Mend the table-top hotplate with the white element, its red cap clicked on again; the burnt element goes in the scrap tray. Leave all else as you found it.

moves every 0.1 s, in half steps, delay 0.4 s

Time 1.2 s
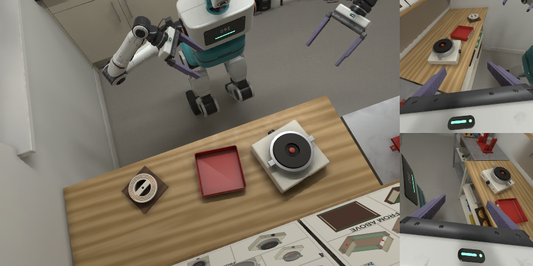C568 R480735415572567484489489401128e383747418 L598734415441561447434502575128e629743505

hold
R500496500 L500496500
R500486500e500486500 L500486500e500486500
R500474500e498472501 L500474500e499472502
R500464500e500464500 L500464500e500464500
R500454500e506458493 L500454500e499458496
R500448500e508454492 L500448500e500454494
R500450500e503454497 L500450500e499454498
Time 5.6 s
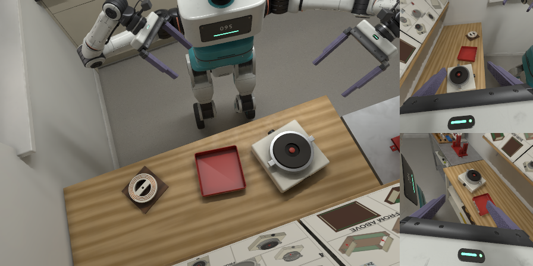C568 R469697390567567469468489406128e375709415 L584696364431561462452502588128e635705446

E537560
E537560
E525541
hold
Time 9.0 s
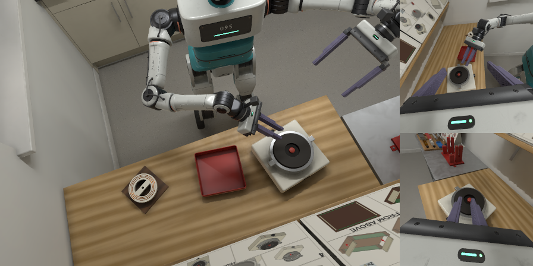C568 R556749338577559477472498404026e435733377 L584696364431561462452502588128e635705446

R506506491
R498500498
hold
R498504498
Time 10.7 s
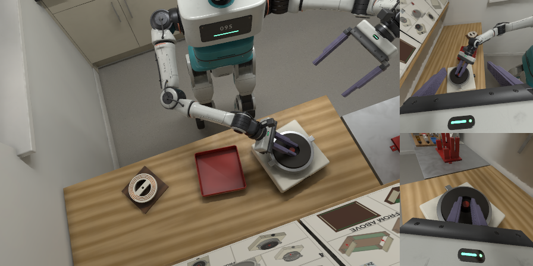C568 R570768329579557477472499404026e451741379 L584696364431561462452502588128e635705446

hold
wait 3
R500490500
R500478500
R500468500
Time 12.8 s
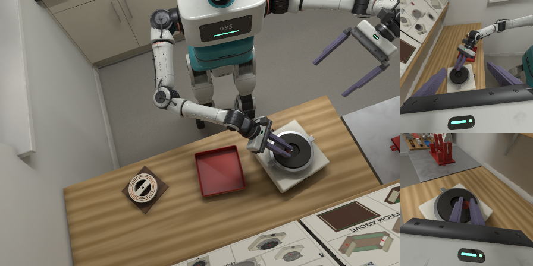C568 R560759323576557470464499407021e444737378 L584696364431561462453502588128e635705446

R405520446500520500500
R405522446500520500500
R407522447500522500500
R407524447500522500500e460498514
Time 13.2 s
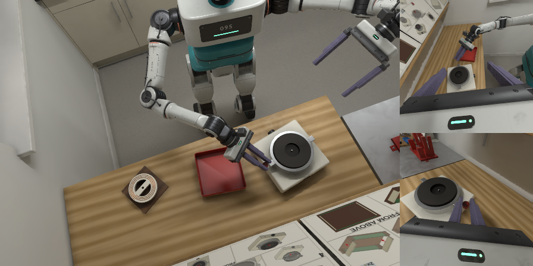C568 R541761312572557460452499412021e430739379 L584696364431561462453502588128e635705446

R405528446500520500500
R405526448500520500500
R407528449500520500500
R407530449500520502500
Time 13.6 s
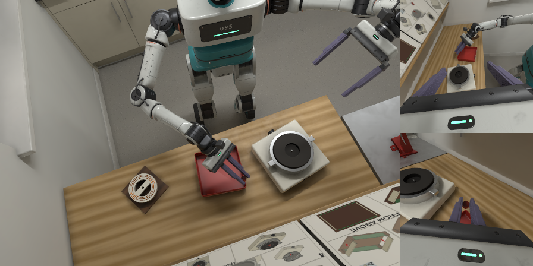C568 R518766299564557448437500422021e419741383 L584696364431561462452502588128e635705446

R409536449500522502500
R409538449500522500500
R408540451500520500500
R414544454500520500500
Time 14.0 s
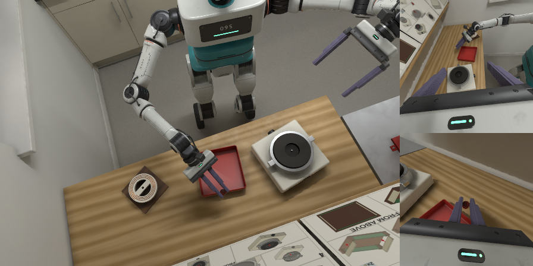C568 R496772287555557439426500433021e412741386 L584696364431561462452502588128e635705446

R432548464500518500500
R454548475500514502500
R476542487500508502500
R493532496
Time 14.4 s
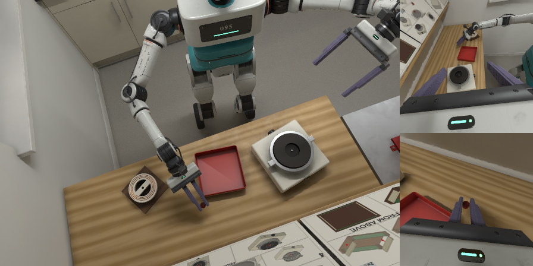C568 R478779276546557432417500444021e410743388 L584696364431561462452502588128e635705446

R502518500
R502506500
R502504500500500500500
hold
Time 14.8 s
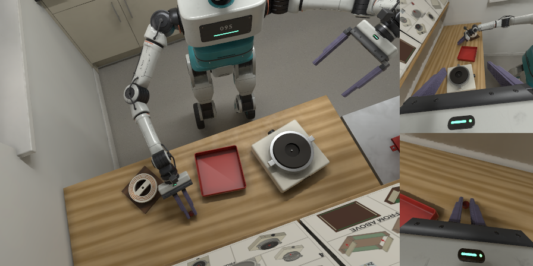C568 R465791269537558427411500454021e412745388 L584696364431561462452502588128e635705446

R500504500500500500510
R500504500500500500505
hold
hold
hold
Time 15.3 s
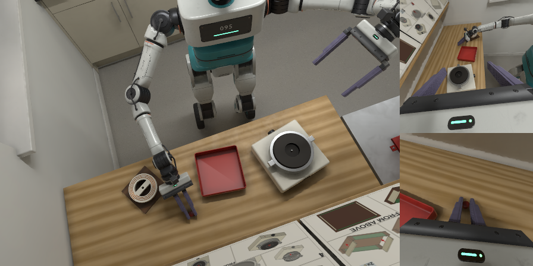C568 R465792269537557427411500455021e412746388 L584696364431561462452502588128e635705446

hold
hold
hold
R500484502 L504530491
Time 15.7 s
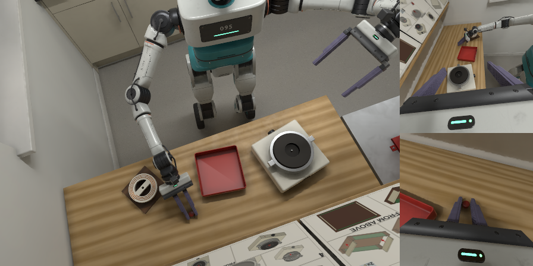C568 R465793269537557427411500455026e412747388 L584696364431561462452502588128e635705446

R494468507 L506560481502500498460
R471456520504498501500 L510580475503498497460
R446454533508496502540 L508590471501498496460
R429460542507496504540 L508594471503498497500
R424470547505496503540 L511596470503500497460
R422478548507496504540 L511596470503500497460
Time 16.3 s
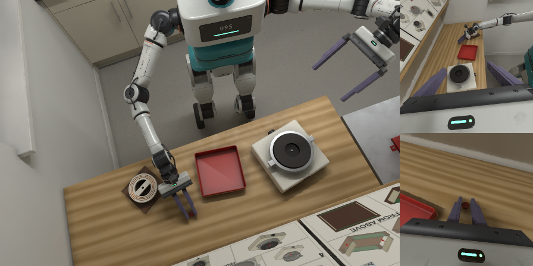C568 R465790270537557427411500455026e410745388 L585701363431562462452502588128e635707446

R422480548507494504540 L509594469503498497460
R422484548507494504540 L511596470503498497465
R419488550507496504537 L510596472503498497500e497520495
R419490550507496504500 L510596472501498496500
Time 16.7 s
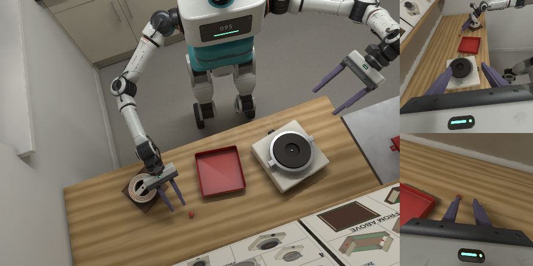C568 R450781279537561430412500453051e396740395 L587723355433564463452501588088e636714447

R419496550507496504500 L510592474501498496500
R420500548508496502500 L507580479503498497500
R422508548508496502500 L505560485
R434514541505496503500 L504532491
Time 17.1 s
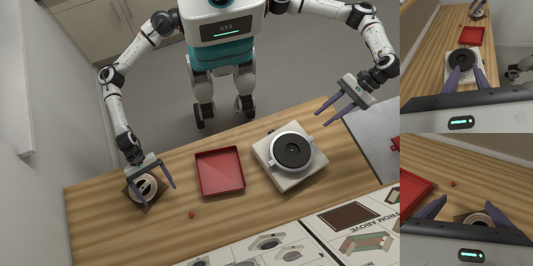C568 R432777289537566435413499450128e385735405 L590745349435567464451500587040e635720446

R453518528503496503500
R474512515
R491504504502500500500 L500500500
hold
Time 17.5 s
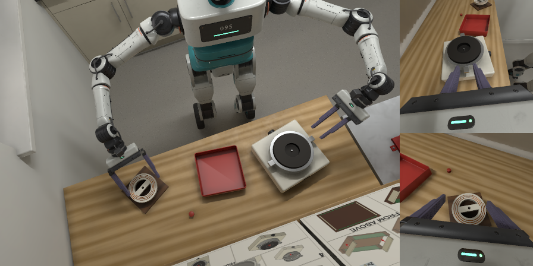C568 R414777300538570439415500447128e377730415 L591763344437568464450500587040e634725443

hold
L493520496500500498500
L487540493
L484548490
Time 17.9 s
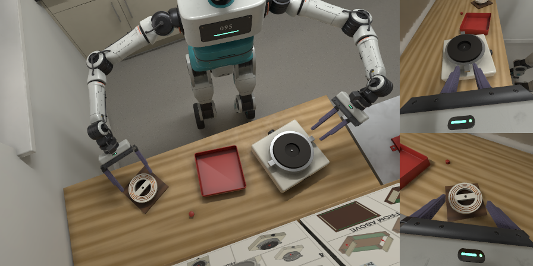C568 R407780304538572441416500446128e375729419 L591764343437568464450500587040e633725443

L486544491
L489528495
L496512499
L500504500
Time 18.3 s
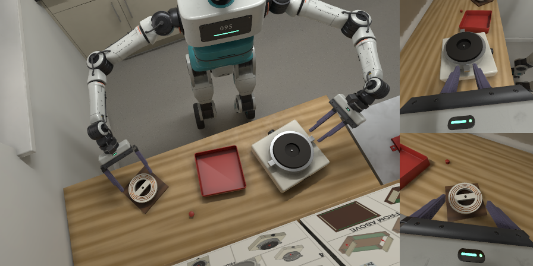C568 R407780304538572441416500446128e375729418 L590768343437569464450500587040e633727442

hold
hold
L500498500500500500460
hold
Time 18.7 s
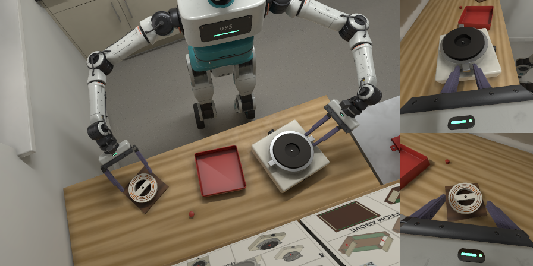C568 R407780304538572442416500446128e375729418 L588775341437569464450500587040e632729441

hold
L500500500
hold
hold
hold
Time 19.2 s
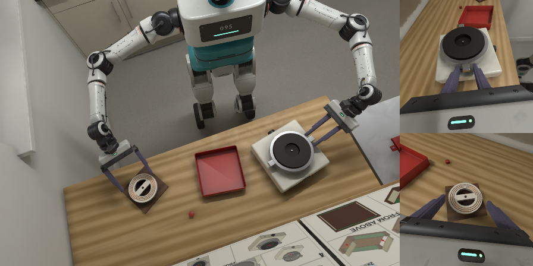C568 R407780304538572442416500446128e375729418 L588775341437569464450500587040e632729441

hold
L500472500
L500444500
L498430498
L500436500
L500462500
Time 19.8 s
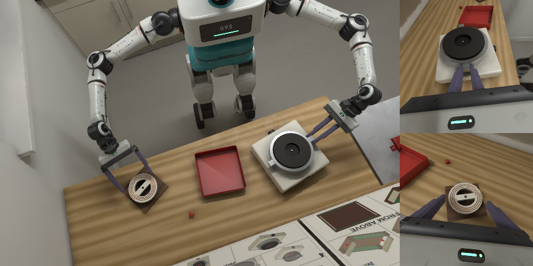C568 R407780304538572442416500446128e375729418 L588775341437569464450500587021e632729441

L500488500
hold
hold
L509480488500490502500
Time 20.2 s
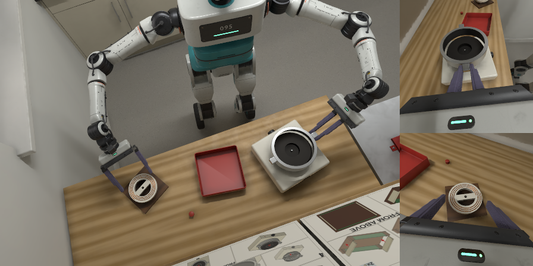C568 R407780304538572442416500446128e375729418 L588762341438570464450500587021e632725440

L521460472500478502500
L535462453500472502500
L549476437498468502500e493484478
L554492430498466502500e491486477
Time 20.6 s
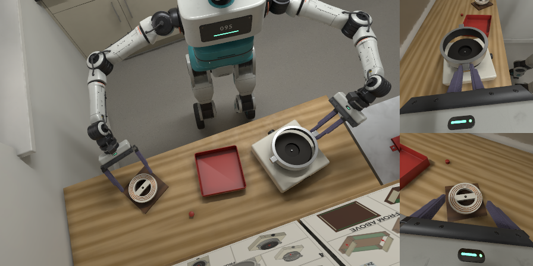C568 R407780304538572442416500446128e375729418 L588760341438570464449500586021e632724440

L556504431498466502500
L556518433498466500500
L554530434498466500500
L548542439498466500500
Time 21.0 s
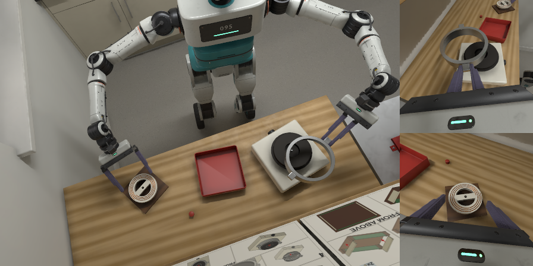C568 R407780304538572442416500446128e375729418 L597753329447569450431500573021e631721437

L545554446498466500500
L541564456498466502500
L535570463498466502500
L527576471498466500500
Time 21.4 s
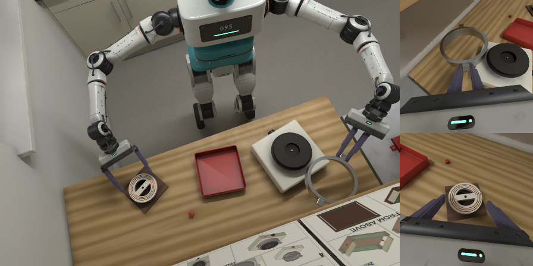C568 R407780304538572442416500446128e375729418 L609758315462569439415499552021e628721431

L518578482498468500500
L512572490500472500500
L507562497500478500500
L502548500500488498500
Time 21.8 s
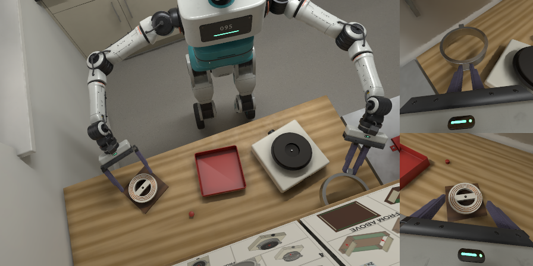C568 R407780304538572442416500446128e375729418 L618773305480569430404499527021e625725427

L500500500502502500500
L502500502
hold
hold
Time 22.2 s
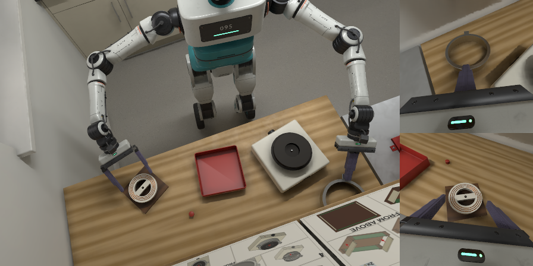C568 R407779304538572441416500446128e375729418 L620784302493567426400499509000e623729426

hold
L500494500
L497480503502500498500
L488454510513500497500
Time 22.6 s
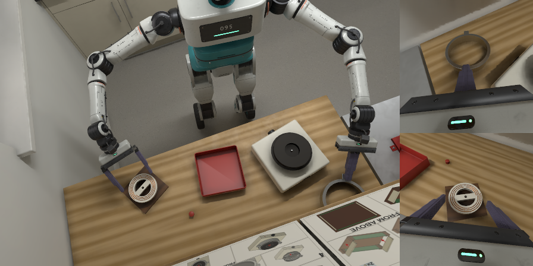C568 R407780304538572442416500446128e375729418 L621784302492568427400499510000e623729426

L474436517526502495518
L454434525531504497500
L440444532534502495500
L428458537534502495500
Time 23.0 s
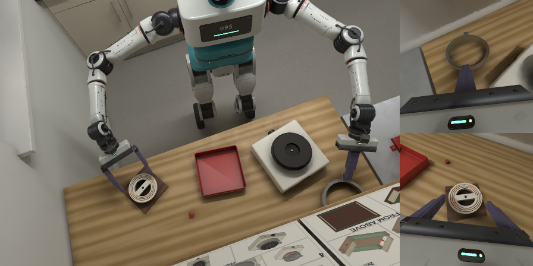C568 R407780304538572442416500446128e375729418 L620781303493570429400500510000e624728426

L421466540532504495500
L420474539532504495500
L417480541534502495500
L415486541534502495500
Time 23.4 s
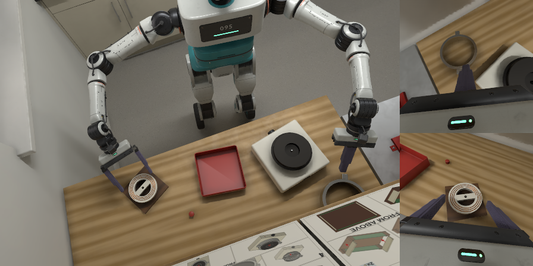C568 R407780304538572441416500446128e375729418 L609768309494584447401500512006e620717420

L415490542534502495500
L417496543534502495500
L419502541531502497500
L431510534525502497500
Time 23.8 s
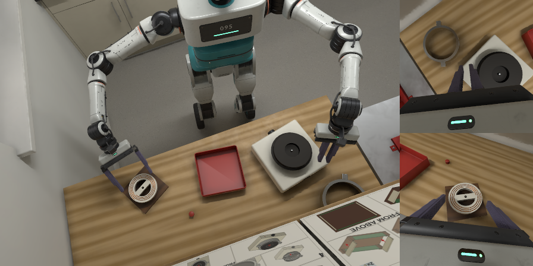C568 R407780304538572442416500446128e375729418 L591762318496595469401501514018e612709412

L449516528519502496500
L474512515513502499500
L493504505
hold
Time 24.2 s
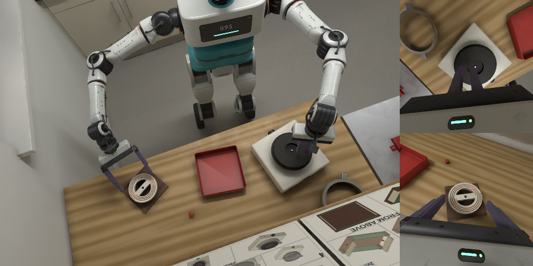C568 R407780304538572442416500446128e375729418 L573762327499600493401500516018e597705403

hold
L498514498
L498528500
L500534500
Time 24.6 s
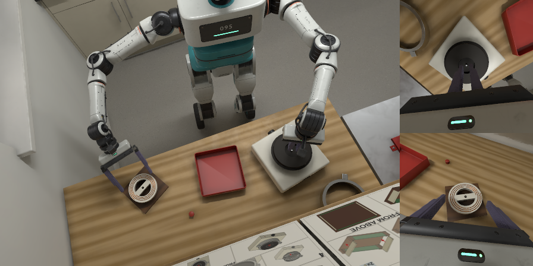C568 R407780304538572442416500446128e375729418 L568764330500600500401500517018e591706400

L500532500500500500527
L498520500
L500508500
hold
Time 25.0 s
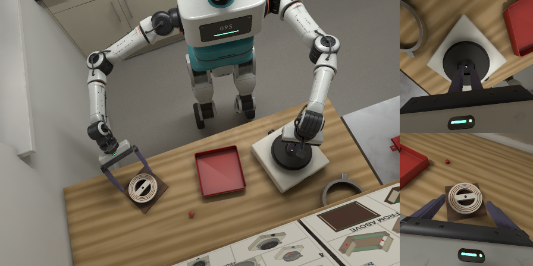C568 R407780304538572442416500446128e375729418 L567767330500600500401500517018e591707400

hold
hold
hold
hold
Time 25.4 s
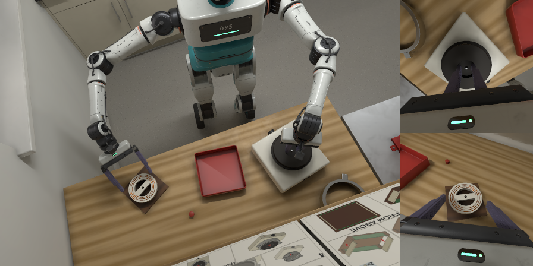C568 R407780304538572442416500446128e375729418 L567771330500600500401500516029e591710400

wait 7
L500480500
L502456502
L515434518
L531432538
L547444554498502500500
L554456561
L555464566500502500500
L555472566
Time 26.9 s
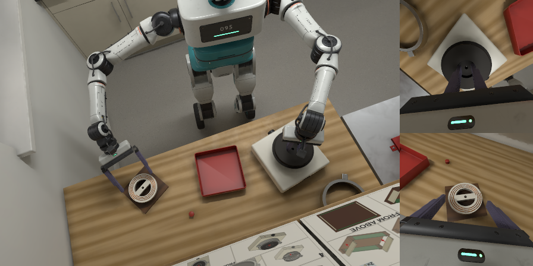C568 R407780304538572442416500446128e375729418 L569765331500600500401500517029e593706401

L559484568502502500500
L559494568e561496565
L557506566500502500500e557504566
L554520563
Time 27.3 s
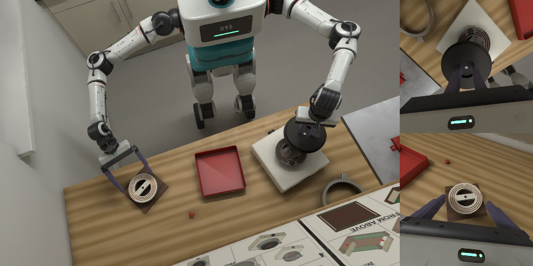C568 R408780304538572442416500446128e375729418 L579757342501600499402501518029e610703412

L549538558502502500500
L542552550
L534564540502502500500
L526570532
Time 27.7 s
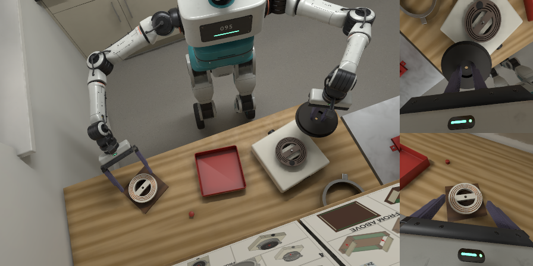C568 R408780304538572442416500446128e375729418 L592756357501600499402501519029e624704426

L518576522500502500500
L511576515500504500500
L506566510
L503552505
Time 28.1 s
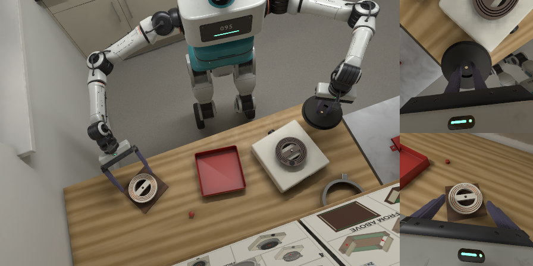C568 R408780304538572442416500446128e375729418 L603769370500600500402500521029e632711439

L500532502
L498516502
L498508500
L500508502
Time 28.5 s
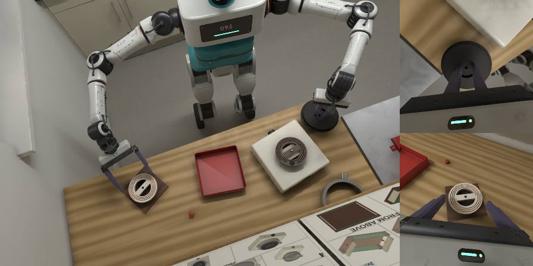C568 R408780304538572442416500446128e375729418 L606787374500600499403500523029e635717444

L500504500
hold
hold
hold
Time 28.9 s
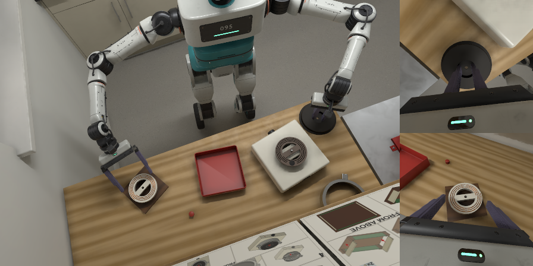C568 R408780304538572442416500446128e375729418 L606794374500600500403500523029e634719443

hold
L500504502500500500489
L500502502
L500500500
hold
L500500502
hold
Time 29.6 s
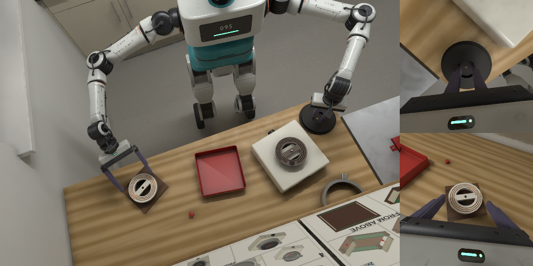C568 R407780304538572441416500446128e375729418 L606794374500600500403500523029e634719443

hold
hold
L500482500e500484498
L498460498498500500500e502480502
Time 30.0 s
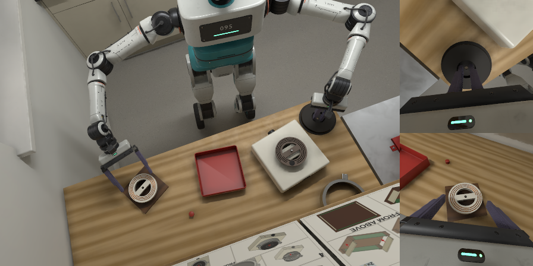C568 R407780304538572442416500446128e375729418 L606794374500600500403500523018e634719443

L492440488485496501500
L482430480472492504540
L469432466466490505540
L457442456465490502540
